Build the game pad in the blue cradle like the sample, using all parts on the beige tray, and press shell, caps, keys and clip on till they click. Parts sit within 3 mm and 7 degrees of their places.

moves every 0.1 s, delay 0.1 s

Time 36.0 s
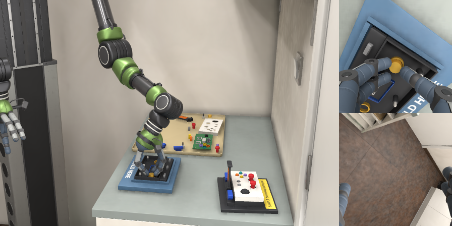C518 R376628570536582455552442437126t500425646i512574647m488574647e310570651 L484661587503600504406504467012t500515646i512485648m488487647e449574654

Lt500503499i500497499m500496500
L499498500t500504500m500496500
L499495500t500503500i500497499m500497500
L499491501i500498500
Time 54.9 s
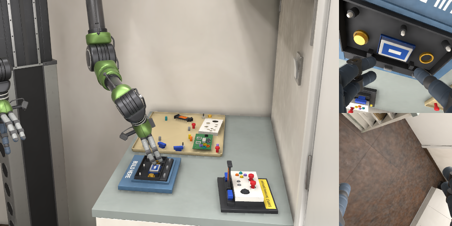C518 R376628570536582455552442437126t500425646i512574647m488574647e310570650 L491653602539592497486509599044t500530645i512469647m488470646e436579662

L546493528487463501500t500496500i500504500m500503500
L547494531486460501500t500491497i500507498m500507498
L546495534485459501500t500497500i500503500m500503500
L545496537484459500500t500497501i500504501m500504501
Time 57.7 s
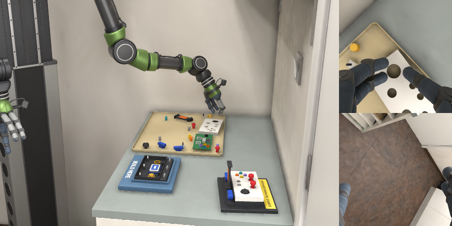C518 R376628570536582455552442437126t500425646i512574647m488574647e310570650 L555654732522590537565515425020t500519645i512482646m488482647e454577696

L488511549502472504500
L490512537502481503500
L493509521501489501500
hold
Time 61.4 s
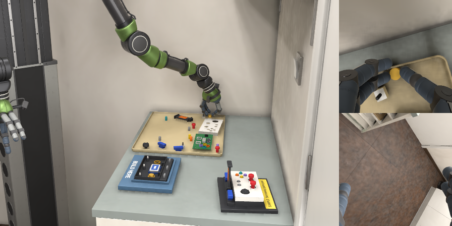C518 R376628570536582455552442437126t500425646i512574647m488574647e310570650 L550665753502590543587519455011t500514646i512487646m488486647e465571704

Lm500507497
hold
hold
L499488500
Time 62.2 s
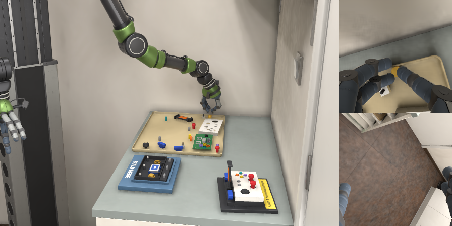C518 R377628570536582455552442437126t500425646i512574647m488574647e310570650 L550658751503590543587519454004t500510645i512487646m488493644e458575700

L485482468499506501500m500495502
L491491481
hold
hold
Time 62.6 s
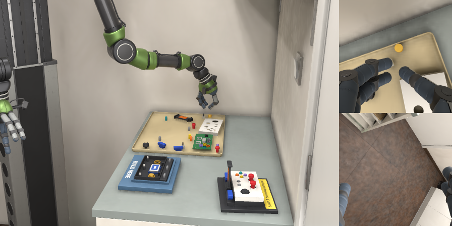C518 R376628570536582455552442437126t500425646i512574647m488574647e310570650 L545652742505591542584520449010t500514645i512487646m488488647e451578695

L499500500
hold
hold
L505501510501497499500t500506500i500495500m500494500
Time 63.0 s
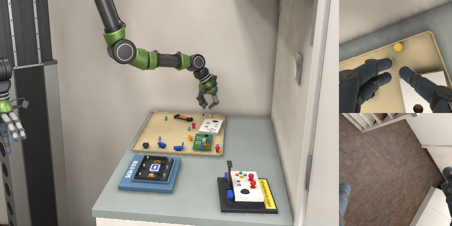C518 R377628570536582455552442437126t500425646i512574647m488574647e310570650 L546652742504591542583520449010t500514645i512487646m488488647e451578695

L510504520501495499500
L513511524501494499500
L511517521501495500500t500502500
L506515512
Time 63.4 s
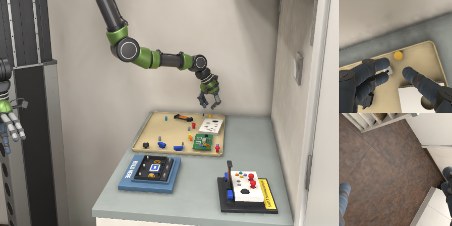C518 R376628570536582455552442437126t500425646i512574647m488574647e310570650 L549655748503590543586520453020t500519645i512482646m488482647e458575699

hold
L499501501500500499500
hold
hold
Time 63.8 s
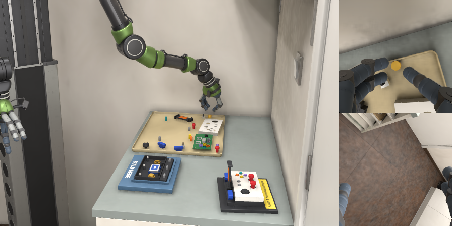C518 R377628570536582455552442437126t500425646i512574647m488574647e310570651 L550658750502590544587520455021t500520645i512482646m488482647e459574700

hold
L500505503
L501511505501500499500
L500514507
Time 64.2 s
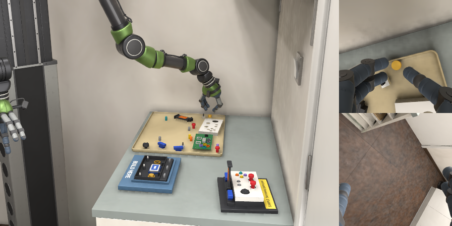C518 R376628570536582455552442437126t500425646i512574647m488574647e310570650 L550659751502590543587520455021t500520645i512482646m488482647e461574701

L499514507
L500511506
L499509504
hold
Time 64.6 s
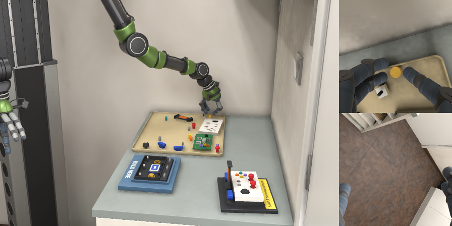C518 R376628570536582455552442437126t500425646i512574647m488574647e310570651 L550664753503590544587519455021t500520645i512482646m488482647e464572703

L499501501
hold
hold
Lt500496500i500505500m500505500
hold
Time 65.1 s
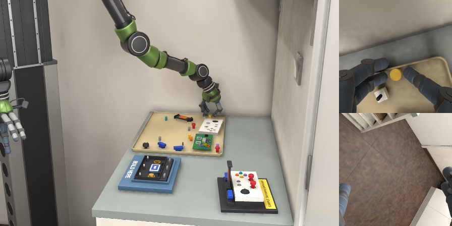C518 R376628570536582455552442437126t500425646i512574647m488574647e310570650 L550665753503590544587519455020t500519645i512483647m488482647e464572703

Lt500496500m500505500
Lt500496500i500505500m500505500
Lt500496500i500505500m500505500
Lt500496500i500505500m500501500
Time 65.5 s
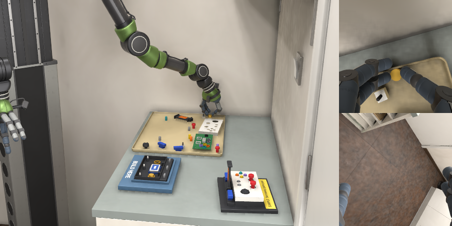C518 R376628570536582455552442437126t500425646i512574647m488574647e310570650 L550665753503590544587519455010t500515646i512489647m488487647e464572703

Lt500501500i500505500
Lt500501500i500505500
Lt500499499i500500499m500502499
Lt500494499i500501499m500504499
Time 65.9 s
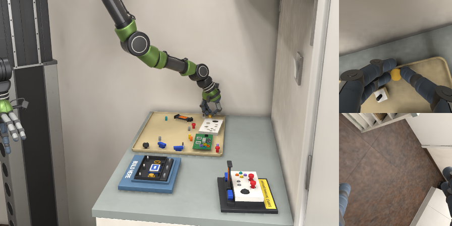C518 R376628570536582455552442437126t500425646i512574647m488574647e310570650 L550665753503590544587519455008t500515646i512493647m488487647e464572703

Lt500494498i500501499
hold
Lt500497499i500501500m500505499
Lm500505498
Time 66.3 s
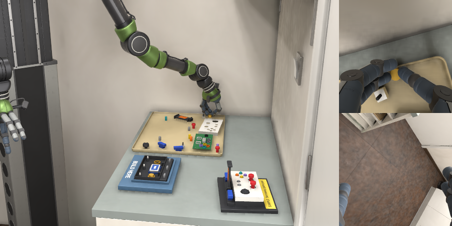C518 R376628570536582455552442437126t500425646i512574647m488574647e310570650 L550665753503590544587519455004t500512645i512494646m488487647e464572703

hold
hold
Li500499500m500503499
Lt500502500i500494501m500499500
Lt500506501i500490501m500495500
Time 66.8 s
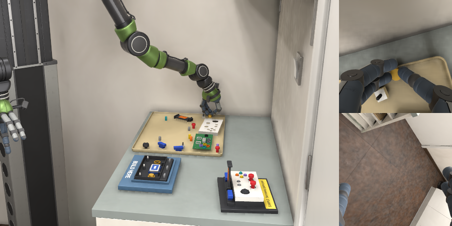C518 R376628570536582455552442437126t500425646i512574647m488574647e310570650 L550664753503590544587519455005t500512645i512493646m488488647e464572703

Lt500507501i500489501m500494500
Lt500507500m500494499
Lt500503500m500497500
hold
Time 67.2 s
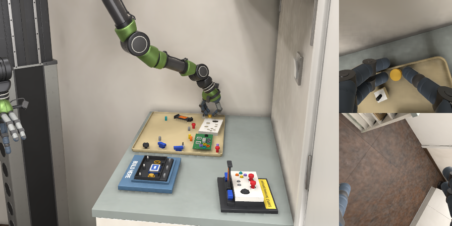C518 R377628570536582455552442437126t500425646i512574647m488574647e310570650 L550665754503590544587519455020t500520645i512482647m488482646e464572703

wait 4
L499499499499500501500
L499500499
L499502499
L499503500
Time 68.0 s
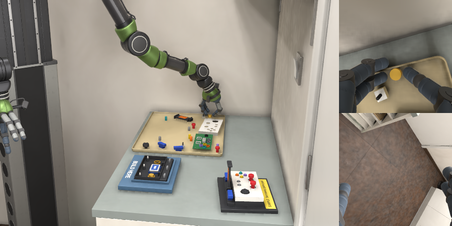C518 R376628570536582455552442437126t500425646i512574647m488574647e310570650 L550665753502590543587520455021t500519646i512482647m488482647e465571704

hold
hold
hold
Lt500496500i500505500m500504500
Lt500495500m500505500
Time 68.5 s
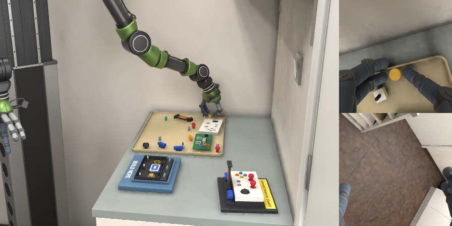C518 R376628570536582455552442437126t500425646i512574647m488574647e310570650 L550665753502590543587520455020t500519645i512482647m488482647e465571704

Lm500505500
Lt500498499i500503499m500502499
Lt500496498i500504498m500505498
Lt500495498i500504498
